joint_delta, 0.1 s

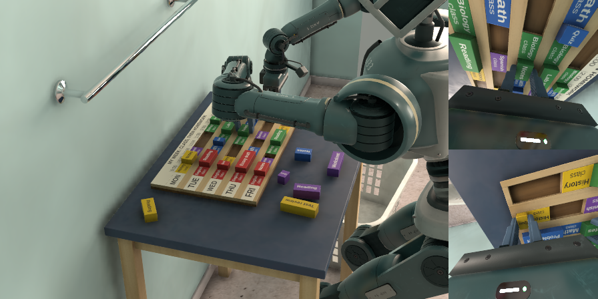R joints 100 38 -116 93 -82 70 -142, 491 -198 35, -1 0 -100, -23 97 1, 20. L joints 89 8 -102 74 95 -67 -13, 508 -47 36, 4 -20 -98, 98 21 0, 29. Torso joints 274. Base. Camera -343 1368 983, 47 -71 -52, -85 -53 -3

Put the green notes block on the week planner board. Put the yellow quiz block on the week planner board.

R500500500500500500500511 L498500499497499501498513 B500500500
